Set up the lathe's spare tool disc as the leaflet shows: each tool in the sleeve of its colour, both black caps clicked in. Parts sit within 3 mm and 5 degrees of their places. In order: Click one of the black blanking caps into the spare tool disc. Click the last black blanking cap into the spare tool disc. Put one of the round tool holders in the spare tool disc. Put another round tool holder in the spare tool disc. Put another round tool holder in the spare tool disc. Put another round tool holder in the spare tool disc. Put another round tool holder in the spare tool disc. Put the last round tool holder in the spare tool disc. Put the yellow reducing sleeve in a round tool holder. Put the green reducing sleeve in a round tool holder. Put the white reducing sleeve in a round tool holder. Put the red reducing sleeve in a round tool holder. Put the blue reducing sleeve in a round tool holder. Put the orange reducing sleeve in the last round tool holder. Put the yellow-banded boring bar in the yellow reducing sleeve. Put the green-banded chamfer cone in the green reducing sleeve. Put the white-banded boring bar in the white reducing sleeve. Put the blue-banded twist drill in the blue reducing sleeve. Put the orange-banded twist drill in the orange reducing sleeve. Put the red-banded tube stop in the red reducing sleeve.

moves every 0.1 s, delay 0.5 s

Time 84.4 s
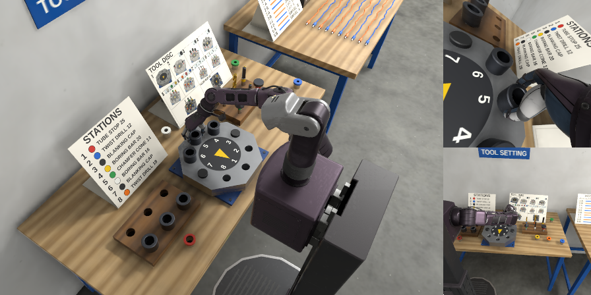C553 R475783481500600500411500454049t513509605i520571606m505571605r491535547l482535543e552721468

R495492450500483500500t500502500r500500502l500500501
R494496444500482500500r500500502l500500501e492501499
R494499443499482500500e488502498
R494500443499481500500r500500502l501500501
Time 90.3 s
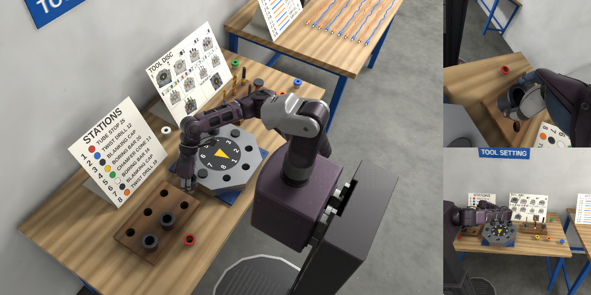C553 R475767419499600500475500403045t513510605i520568605m505569605r492534548l482534544e537721465

R540498538500505499500e544480501
R540498538500505500500e540478499
R541498539500505500500
R540498538500505499500
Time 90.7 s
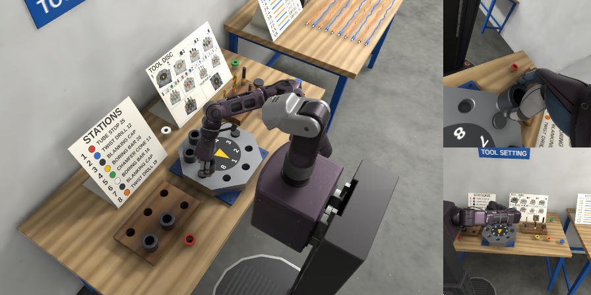C553 R491765435499600500468500405045t512510605i520568605m505569605r492534548l482534543e558715471

R539498538501505499500
R537502536501505500500
R532507530500504500500
R523512521500503499500
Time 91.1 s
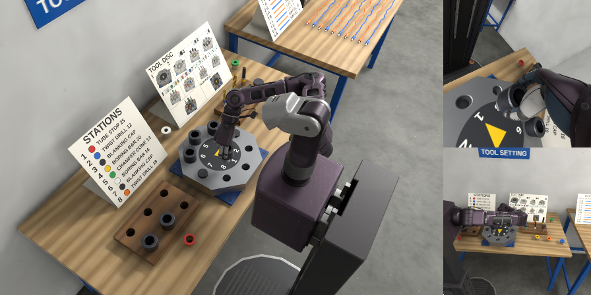C553 R508765451499600500462499408045t512510605i520568605m505569605r492535547l482535543e576707471

R513515511
R505513504501501499500
R501506500
hold
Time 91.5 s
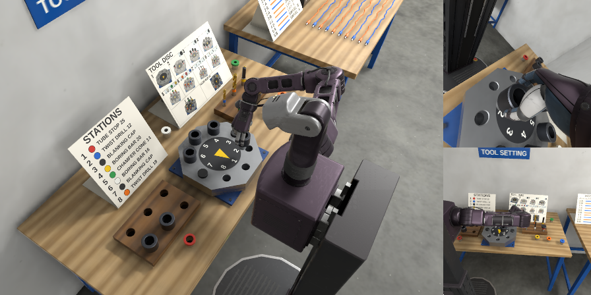C553 R524766467499600500455499411045t512510605i520568605m505569605r492535547l482535543e589700469

R499498498
hold
hold
hold
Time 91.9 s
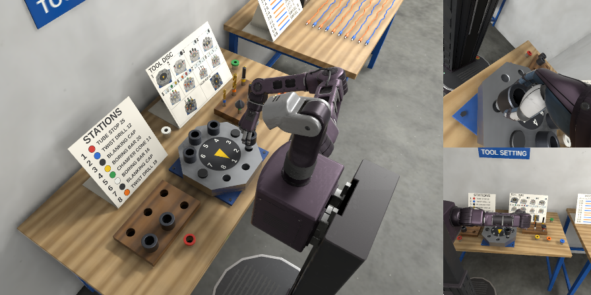C553 R529773472500600500453500412045t512510605i520568605m505569605r492535547l482535543e591700468

hold
hold
R500497498
hold
R500497498
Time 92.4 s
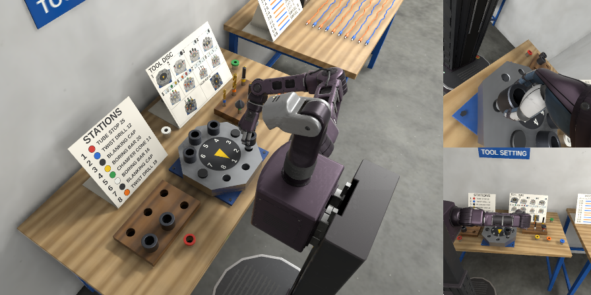C553 R529773472500600500453500412045t512510605i520568605m505569605r492535547l482535543e590700468

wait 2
R500498499
R501500499
R501502499
R501503499500500501500
R500503499
R500503498t503535490r499501500
R500503498
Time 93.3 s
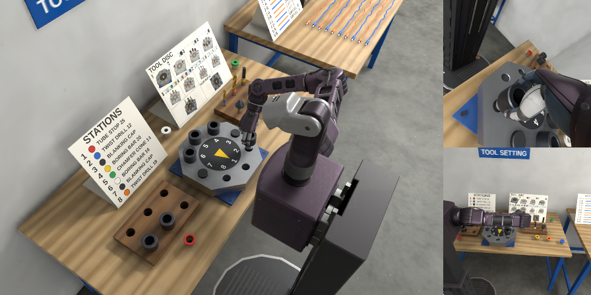C553 R529773472500600500453500412045t512510605i520568605m505569605r492535547l482535543e590700468

R500503499
R500503499
R500504499
R500504498
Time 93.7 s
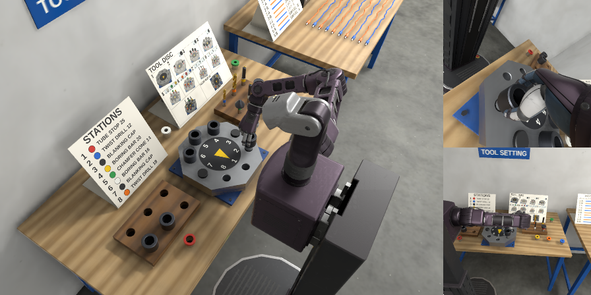C553 R529776472500600500453500412045t512510605i520568605m505569605r492535547l482535543e590701468

R500503498
R500503499
R500503499
R500503499
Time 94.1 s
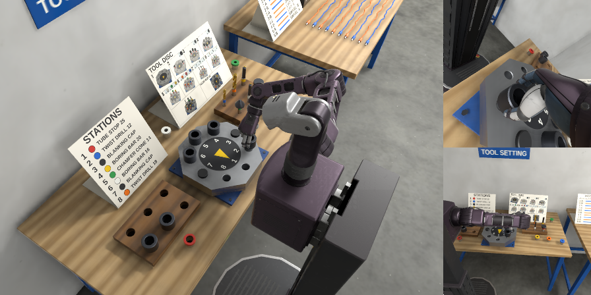C553 R529778472500600500453500412045t512510605i520568605m505569605r491536547l482535543e589702468

R500503499
R500503499
R500503499
R500503499
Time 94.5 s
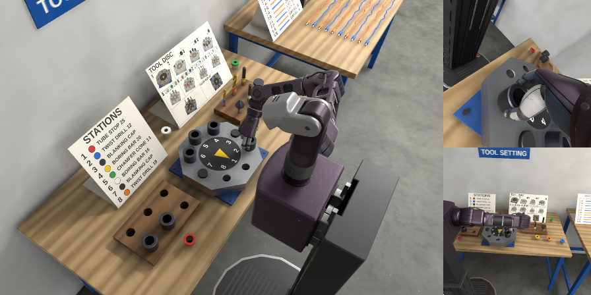C553 R529781472500600500453500412045t512510605i520568605m505569605r491536547l482535543e589703468

R500503499
R500503499
R500505499
R500506499
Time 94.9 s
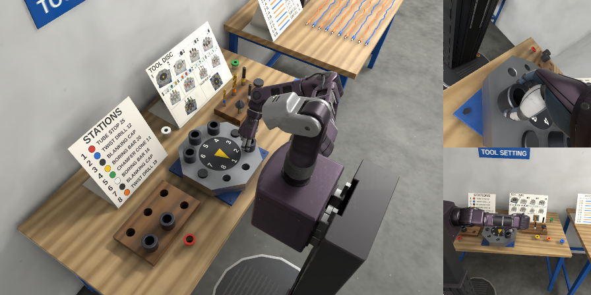C553 R529783472500600500453500412045t512511605i520568605m505569605r491536547l482535543e588705468

R500498500
hold
hold
hold
